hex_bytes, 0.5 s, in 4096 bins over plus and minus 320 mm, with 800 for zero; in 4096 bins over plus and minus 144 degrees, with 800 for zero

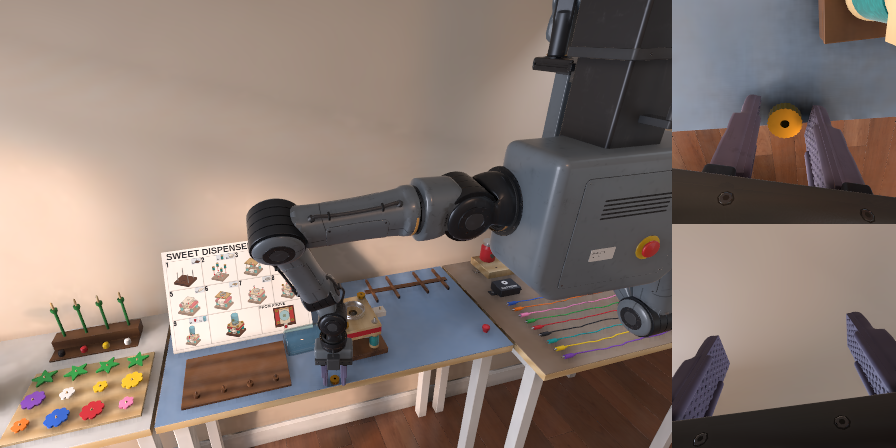R 598 372 1229, -27 -30 91, -87 49 -9, 94. L -23 829 744, 0 100 0, 100 0 -1, 37. Base. Camera 845, -1 44 90, 100 2 0

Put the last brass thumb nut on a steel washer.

800800800800800800000800800800800800800D95800800800
